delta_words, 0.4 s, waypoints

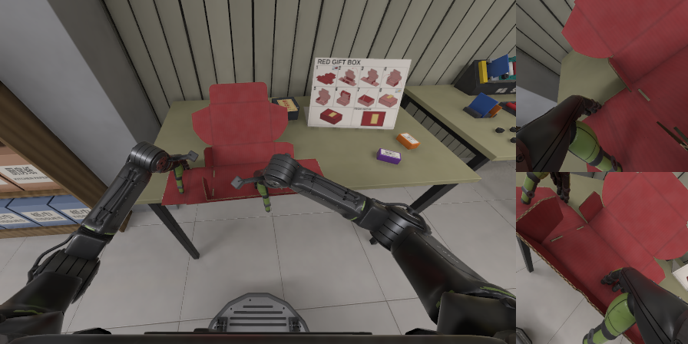R 14 530 359, 2 99 -12, -28 12 95, 96, tips 14 -11 123, 21 97 126, 6 104 123, -12 94 121, -27 96 107. L -275 534 438, 2 100 -6, 14 -6 -99, 96, tips 15 12 123, 21 -106 124, 4 -106 125, -13 -107 122, -28 -104 102. Base. Head 0 49. Camera 1333, 0 75 66, 100 0 0

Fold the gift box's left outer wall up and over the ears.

R right 4 down 8 near 1 tipnear 3 cw 1 tipright 1 close 14t501503502i500501500m498495502r500500500l500500500 L left 1 down 5 near 7 tipnear 1 close 8t500500500i500500500m500510502r500501500l500501500 B500500500 E501500
